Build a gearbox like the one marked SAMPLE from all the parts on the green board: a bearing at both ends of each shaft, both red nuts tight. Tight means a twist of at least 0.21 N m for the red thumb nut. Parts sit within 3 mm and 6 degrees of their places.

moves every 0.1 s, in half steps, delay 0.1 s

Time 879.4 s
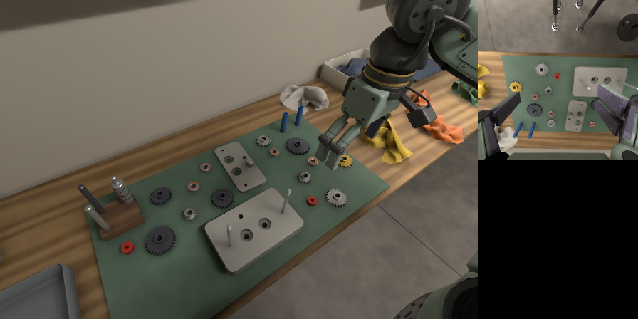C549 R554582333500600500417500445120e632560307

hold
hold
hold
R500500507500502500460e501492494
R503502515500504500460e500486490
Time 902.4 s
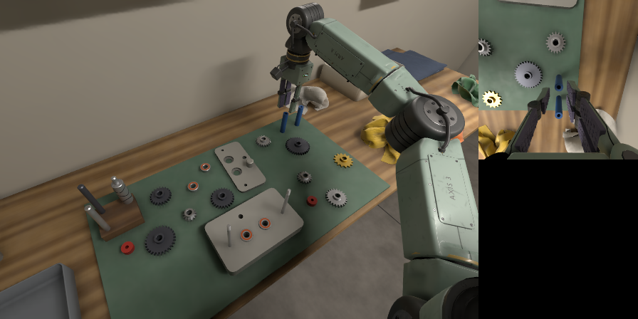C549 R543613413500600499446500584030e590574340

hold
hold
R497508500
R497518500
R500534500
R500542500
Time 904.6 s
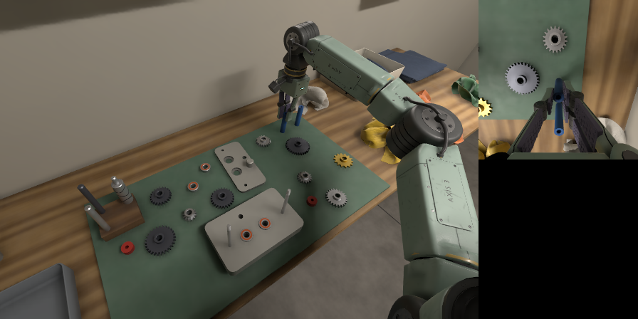C549 R543623413500600500447500585015e593579340

R500480500
R499462498
R496446495
R489436478
R479434451
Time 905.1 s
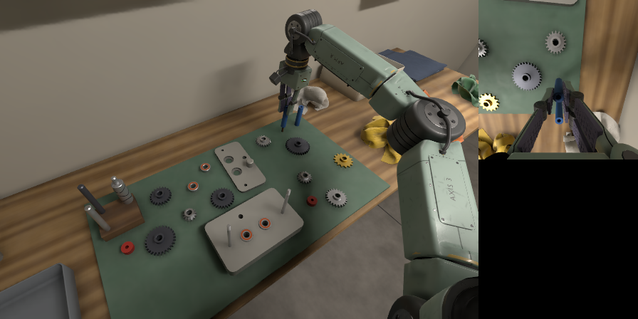C549 R542614412500600500447500585015e592575340

R469440428
R463446413
R458452406
R458458402
R458464402
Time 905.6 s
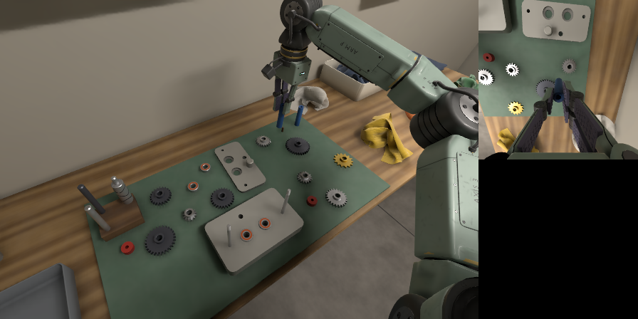C549 R533599389500600501447500584015e599566334

R455466399
R456468400
R455470399
R456474400
R456474400
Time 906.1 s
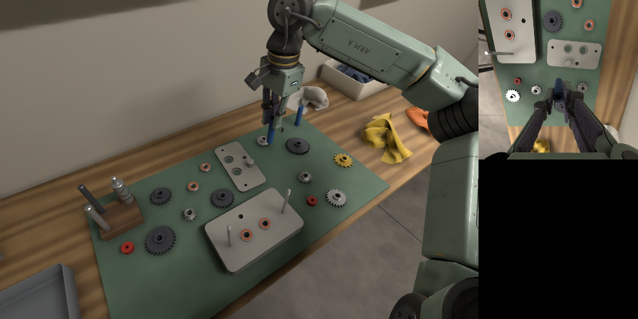C549 R522591363500600501447500585015e600560331

R454476397
R454478397
R453478396
R454480397
R453484396
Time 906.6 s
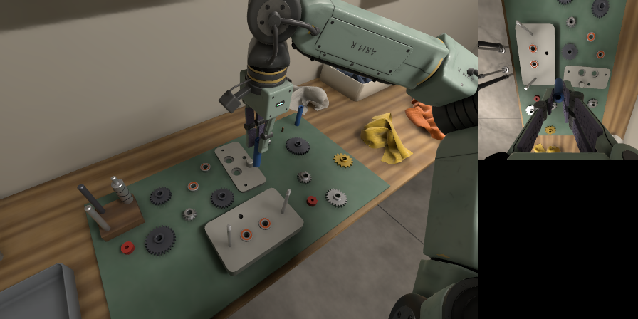C549 R512586340500600500447500584015e597554330

R453486396
R453490396e448492511
R454494397e441502518
R461504410e439514522
R469514431e451514518
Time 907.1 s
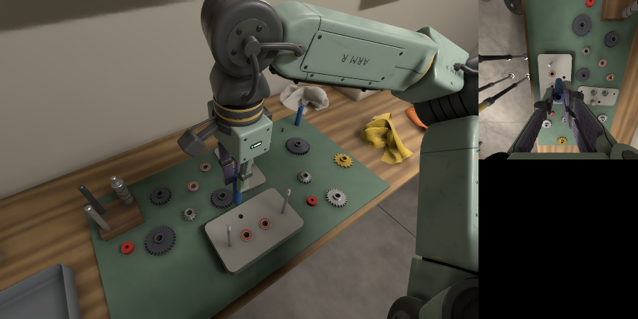C549 R500583313500600500447500584015e586549330

R480522455e469512513
R490524480e489508508
R499518496
R500510500
hold
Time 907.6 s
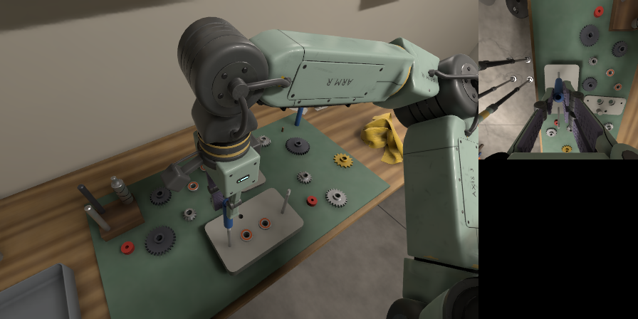C549 R497588305500600500447500585015e579552333

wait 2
R501500502
R501504502
R501508502
R500510500
R500508500
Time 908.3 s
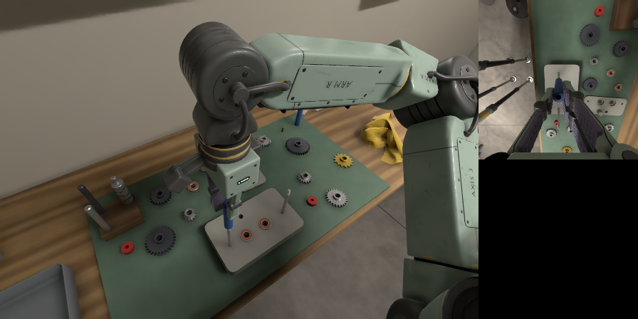C549 R497589305500600500447500584015e580552333

R500508500
R500506500
hold
hold
hold
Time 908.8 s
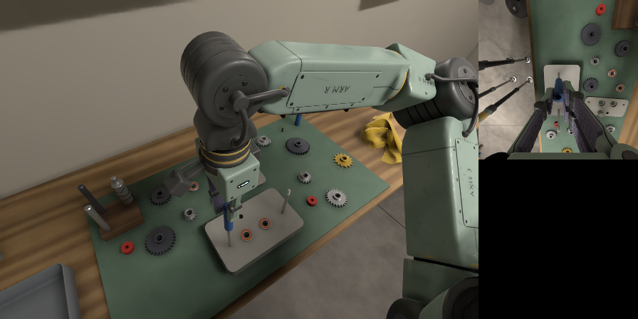C549 R497591305500600500447500585015e580553334

R500508500
R500520500
R500534500
R500546500
R500564500
R500578500
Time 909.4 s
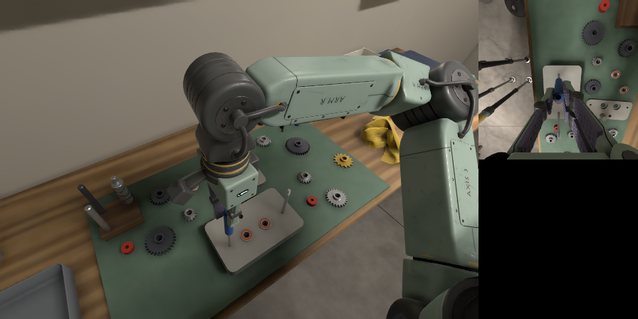C549 R497599305500600500446500584015e580557336

R501576502
R501564502
R500542500
R500524500
hold
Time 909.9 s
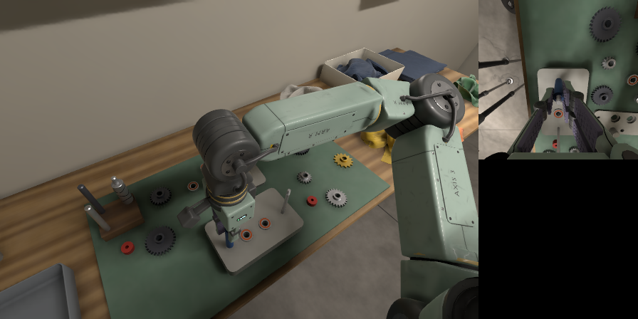C549 R497615305500600500447500585015e581563338

hold
hold
R500502500500500500514
R500502500500500500509
hold
